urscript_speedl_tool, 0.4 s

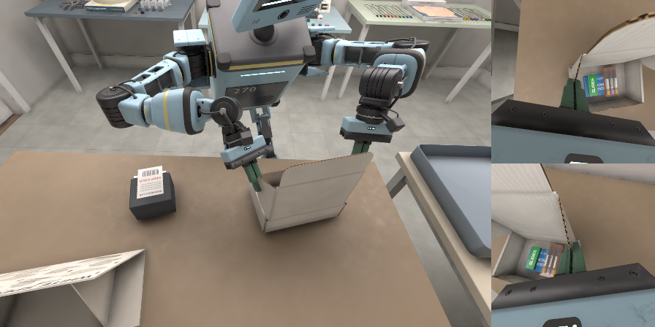R 49 494 350, 41 70 -59, -82 0 -57, 2. L 311 462 405, -4 91 -41, -100 0 10, 2. Base. Camera 667, 2 76 65, 100 -3 0

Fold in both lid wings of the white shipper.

speedl(in_tool([-0.001, -0.054, 0.004, -0.67, 0.10, 0.67]), a=5) # right
rq_move(255) # right
speedl(in_tool([-0.007, 0.050, 0.003, 0.39, 0.12, -0.84]), a=5) # left
rq_move(255) # left
set_base([0.000, 0.000, 0.000])
